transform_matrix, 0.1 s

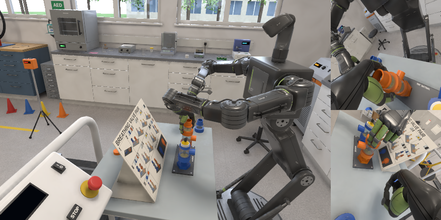R 424 -139 109, 1 0 -100, 77 64 0, 0, tips 17 41 103, 20 52 106, 7 45 60, -10 44 54, -22 43 49. L 454 46 141, 0 0 -100, 76 65 0, 48, tips 17 -15 124, 23 -80 125, 6 -75 125, -10 -43 56, -22 -42 51. Base. Camera 648 983 692, -8 -90 -43, -100 8 3
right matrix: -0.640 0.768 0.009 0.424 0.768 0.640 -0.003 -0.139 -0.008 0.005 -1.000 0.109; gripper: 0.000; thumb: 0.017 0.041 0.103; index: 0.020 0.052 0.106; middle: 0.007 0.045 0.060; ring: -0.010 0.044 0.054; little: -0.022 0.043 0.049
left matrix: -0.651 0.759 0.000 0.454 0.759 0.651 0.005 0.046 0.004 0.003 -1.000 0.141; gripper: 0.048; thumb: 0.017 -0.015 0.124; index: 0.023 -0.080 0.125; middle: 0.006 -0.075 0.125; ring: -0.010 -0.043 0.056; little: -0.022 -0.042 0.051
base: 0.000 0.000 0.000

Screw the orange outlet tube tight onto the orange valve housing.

right thumb: 0.017 0.038 0.105; index: 0.019 0.055 0.108; middle: 0.007 0.044 0.064; ring: -0.010 0.043 0.056; little: -0.021 0.042 0.051
left matrix: -0.635 0.772 -0.003 0.452 0.772 0.635 0.007 0.047 0.007 0.002 -1.000 0.142; gripper: 0.047; thumb: 0.017 -0.013 0.124; index: 0.023 -0.082 0.125; middle: 0.006 -0.077 0.125; ring: -0.010 -0.044 0.056; little: -0.021 -0.041 0.051
